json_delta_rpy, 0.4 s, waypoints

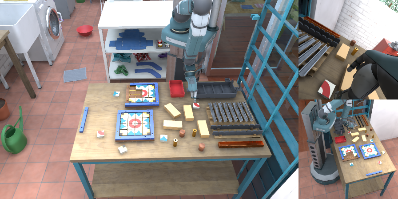R 318 254 97, -9 18 -98, 90 43 0, 38, tips 15 10 124, 15 83 125, 6 43 74. Base. Camera 1339 546 1067, -61 -38 -70, -52 85 0

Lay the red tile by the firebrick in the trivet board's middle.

{"arm": {"position": {"x": -12.8, "y": 11.7, "z": -5.2}, "rotation": {"roll": 0.5, "pitch": 0.3, "yaw": 2.0}, "thumb": {"thumb_x": 0.0, "thumb_y": -0.1, "thumb_z": 0.0}, "index": {"index_x": 0.5, "index_y": 0.6, "index_z": 0.0}, "middle": {"middle_x": 0.0, "middle_y": 0.0, "middle_z": -0.7}}}
